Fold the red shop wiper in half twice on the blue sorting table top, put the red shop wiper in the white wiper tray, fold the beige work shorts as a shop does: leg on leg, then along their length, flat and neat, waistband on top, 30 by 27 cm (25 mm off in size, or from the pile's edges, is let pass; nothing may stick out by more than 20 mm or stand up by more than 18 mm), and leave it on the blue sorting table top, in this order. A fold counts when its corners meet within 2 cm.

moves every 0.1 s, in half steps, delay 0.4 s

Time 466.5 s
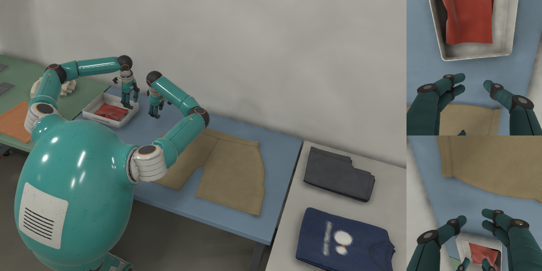C537 R479791672507594535460534415027t500478645i512521646m488521646e522744594 L447792691513598515546481587032t500525645i512476646m488476646e369743659

B502468477
B502471479
B502474481
B501478484
B501482487
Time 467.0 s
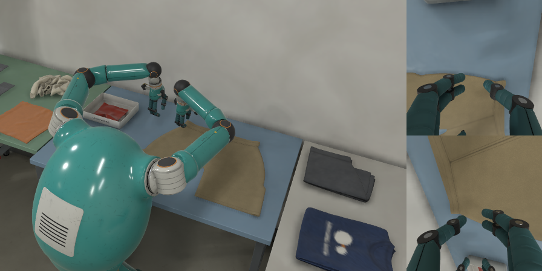C537 R510791657510594534452534419027t500478645i512521646m488521646e544744575 L480792679514598514554481582032t500525645i512476646m488476646e399743655

B501486490
B501491493
hold
hold
hold
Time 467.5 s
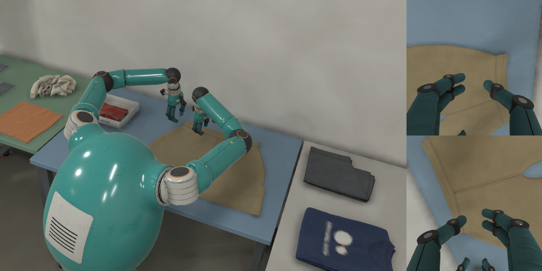C537 R528791647512594533447534422027t500478645i512521646m488521646e557744563 L499792670515598513559481579032t500525645i512476646m488476646e416743651

hold
hold
hold
hold
hold
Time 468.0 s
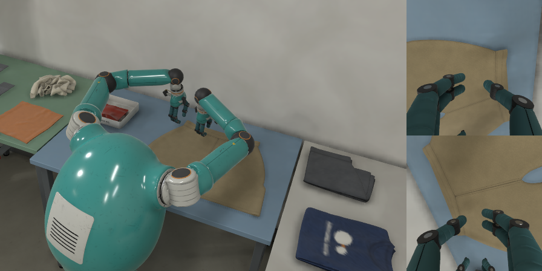C537 R529791646512594533447534423027t500478645i512521646m488521646e558744562 L500792670515598513559481579032t500525645i512476646m488476646e417743651

E512499
E538498
E572497
E604497
E626496
E636495
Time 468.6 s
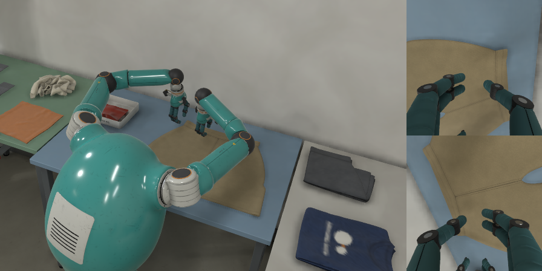C537 R529791646512594533447534423027t500478645i512521646m488521646e558744562 L500792670515598513559481578032t500525645i512476646m488476646e418743651

E632495
E613496
E583497
hold
hold
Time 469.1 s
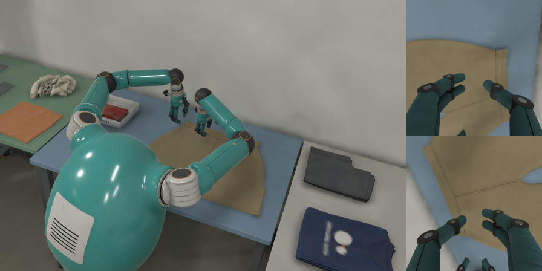C537 R529791646512594533447534423027t500478645i512521646m488521646e558744562 L500792670515598513559481578032t500525645i512476646m488476646e418743651

hold
hold
hold
hold
hold
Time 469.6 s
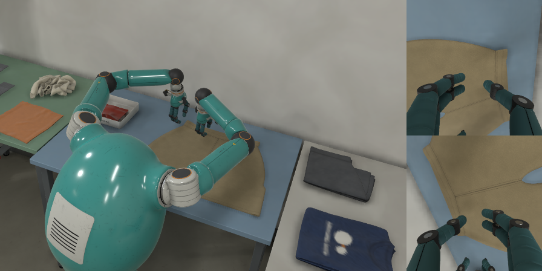C537 R529791646512594533447534423027t500478645i512521646m488521646e558744562 L500792670515598513559481578032t500525645i512476646m488476646e418743651

R495500498498502501500t500497500i500503500m500503500 L500500504499496498500t500506500i500494500m500494500
R488500497499506503500 L500502509499492498500
R482500495499508503500 L499502512499488498500
R479502492497508504500t500499500i500501500 L500504513500486496500i500497500m500497500
R472502491495512504500 L500504518499482494500
R464504490496514506500 L499504521497478495500
R459504488496516506500 L500506524497474493500
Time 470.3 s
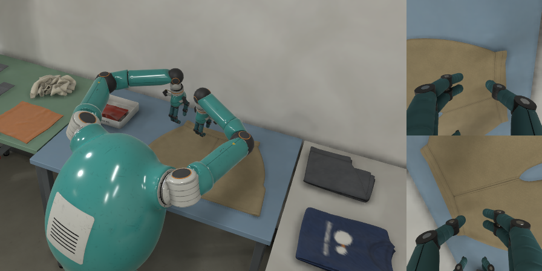C537 R527791645512594532444533424032t500475645i512524647m488524646e557744563 L500792671516598513554481582043t500531645i512471647m488471646e417743651

R456504486494518507500 L501508526498470492500
R448504484494520510500 L499508527498468492500
R443506483494520510500 L500508529498466490500
R442508481494522510500 L499510527498466490500
R440508482494522510500 L500510524498466490500
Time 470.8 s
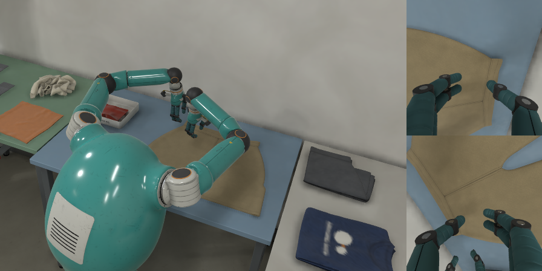C537 R517792642511596526432527432033t500475645i512524647m488524646e553745566 L500794677519597515533479592045t500531645i512470647m488470646e417745651

R440508480494522510500 L500510524498464490500
R437508479493522508500 L501510522498464490500
R434510478494524505500 L501510522495468489500
R431510480494526505500 L499510521491470486500
R428510479493526503500 L499512521488470484500
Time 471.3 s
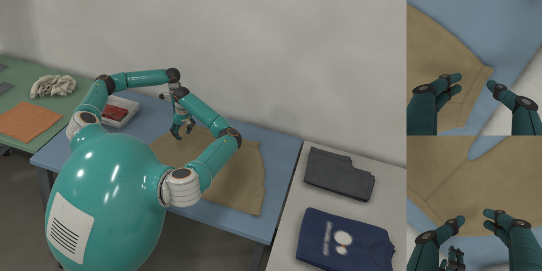C537 R499794636507598518416515448033t500475645i512524647m488524646e546747571 L500797685522596520495481598045t500531645i512470647m488470646e416747651

R425510476492526502500e448500522 L499512521488468484500
R424512474492526502500e447500518 L498512519491468485500e487506500
R424514474493528503500 L499512516491470485500
R424514474493528503500 L501512515488470484500
R428518474491526504500 L500518513488470484500
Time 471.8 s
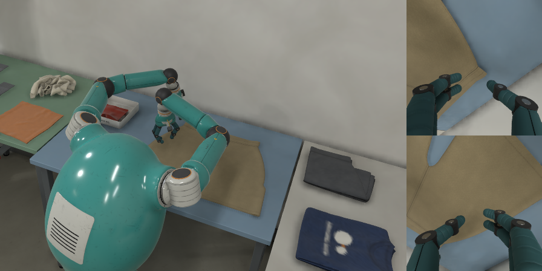C537 R481797630507599510406510467033t500475645i512524647m488524646e533749576 L500799691529594518467492594045t500531645i512470647m488470646e414751651

R433516474493526503500 L501516513491470485500
R438518472493528503500 L503518512489470485500
R443520472494528501500e459506506 L505518511486470484500
R448522474495526498500e461490505 L506520508484472485500
R453524476494526496500e461494503 L505520506482474486500
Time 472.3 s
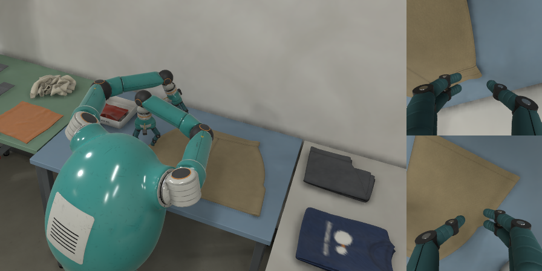C537 R461801622506600501400506492033t500475645i512524647m488524646e518752580 L500803695537591519441507581045t500531645i512470647m488470646e411754651

R459524475495524498500e465506501 L505518506484476485500
R466526479495522498500 L503522505486478489500
R471522481495518498500 L503516507489482490500
R477520484497516499500 L503516505491484491500
R481516487497514499500e487500500 L504512503492486493500
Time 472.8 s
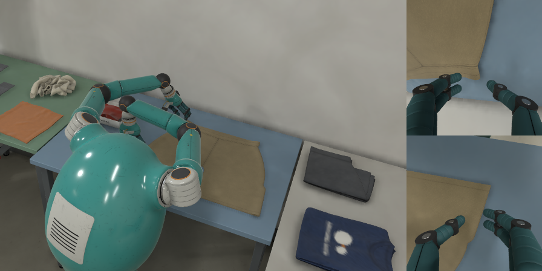C537 R447807615507600493402508517033t500475645i512524647m488524646e507753581 L501809697545588516425528560045t500531645i512470647m488470646e410759650

R484512490497510499500e489490501 L503510501493490494500
R490508494499506498500e494490501 L501508502496494495500
R496504497500504500500e498496501
L500502500500498500500
R500500500
